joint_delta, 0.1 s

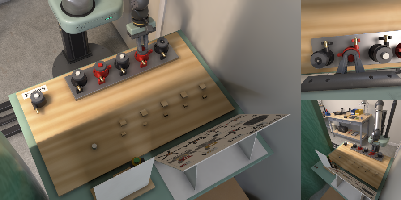R joints -5 11 15 126 -16 31 33, 453 126 886, 25 0 -97, -1 -100 0, 18. Torso joints 422. Camera 1214 -358 1988, -41 30 -86, 49 87 7

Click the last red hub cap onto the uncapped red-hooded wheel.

R507493502495510510486514
